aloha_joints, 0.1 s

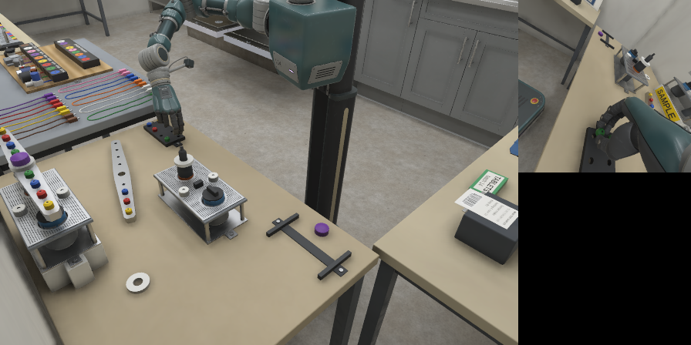R joints 93 62 -110 116 109 -44 -45, 421 -115 841, -1 -1 -100, 7 100 -1, 8, tips 16 36 123, 24 61 125, 7 58 124, -10 40 58, -21 40 52. Torso joints 627. Base. Camera 666 937 1458, -36 -71 -60, -89 46 -1
[1.625, 1.081, -1.924, 2.033, 1.906, -0.774, -0.777, 0.09, 0.016, 0.036, 0.123, 0.024, 0.061, 0.125, 0.007, 0.058, 0.124, -0.010, 0.040, 0.058, -0.021, 0.040, 0.052, 0.627, 0.000, 0.000, 0.000]

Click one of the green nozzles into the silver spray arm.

[1.687, 1.026, -1.959, 2.027, 1.837, -0.711, -0.561, 0.00, 0.016, 0.043, 0.121, 0.023, 0.056, 0.124, 0.006, 0.056, 0.123, -0.010, 0.041, 0.056, -0.021, 0.041, 0.052, 0.627, 0.000, 0.000, 0.000]
